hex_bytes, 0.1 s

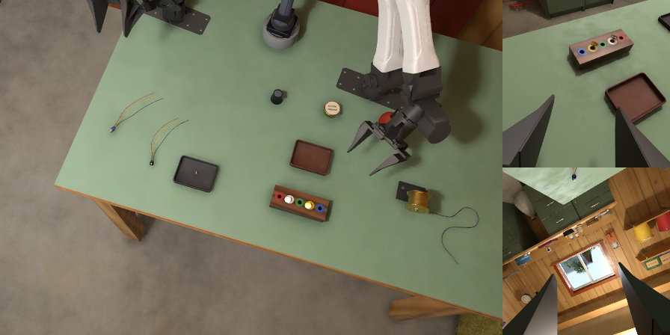R -274 1043 707, -26 20 -94, 91 -27 -31, 75. L 331 1122 414, -57 64 -51, -62 8 78, 75. Camera 1212, 5 94 33, 100 -6 0

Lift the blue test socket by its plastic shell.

8008008008008008001E88008008008008008002E1
